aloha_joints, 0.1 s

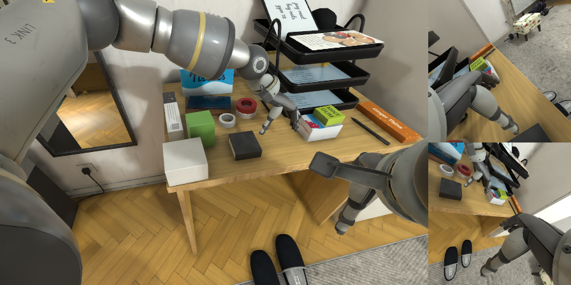R joints 124 33 -76 140 -124 109 -84, 577 -44 896, 0 0 -100, 100 0 0, 81, tips 13 -10 103, 18 89 104, 3 90 105, -11 90 102, -24 88 86. L joints -35 142 58 86 119 -33 -10, 782 110 805, -14 -9 -99, -70 72 3, 81, tips 13 10 103, 18 -89 104, 3 -90 105, -11 -90 102, -24 -88 86. Torso joints 78. Camera 353 44 1157, 59 38 -71, 55 -84 0
[-0.618, 2.481, 1.020, 1.508, 2.082, -0.585, -0.183, 1.00, 0.013, 0.010, 0.103, 0.018, -0.089, 0.104, 0.003, -0.090, 0.105, -0.011, -0.090, 0.102, -0.024, -0.088, 0.086, 2.167, 0.582, -1.329, 2.444, -2.161, 1.897, -1.461, 1.00, 0.013, -0.010, 0.103, 0.018, 0.089, 0.104, 0.003, 0.090, 0.105, -0.011, 0.090, 0.102, -0.024, 0.088, 0.086, 0.078]

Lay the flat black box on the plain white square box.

[-0.562, 2.414, 0.959, 1.612, 2.007, -0.548, -0.147, 1.00, 0.013, 0.010, 0.103, 0.018, -0.089, 0.104, 0.003, -0.090, 0.105, -0.011, -0.090, 0.102, -0.024, -0.088, 0.086, 2.167, 0.582, -1.329, 2.444, -2.161, 1.897, -1.461, 1.00, 0.013, -0.010, 0.103, 0.018, 0.089, 0.104, 0.003, 0.090, 0.105, -0.011, 0.090, 0.102, -0.024, 0.088, 0.086, 0.078]
